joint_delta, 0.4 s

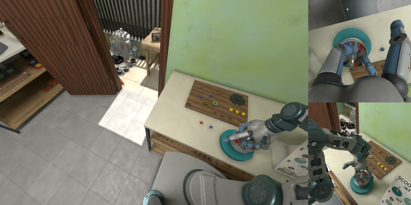R joints 73 -66 2 131 -10 52 -31, 364 -150 928, -8 12 -99, 85 53 0, 21, tips 0 -19 158, 107 0 150, 0 21 158, -108 0 150. Torso joints 582. Base. Camera 4 192 1542, 51 23 -83, 41 -91 0

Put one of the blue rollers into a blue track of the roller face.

R384442513494555458579499t500500500i514500489m500498500r485500489 B500500500
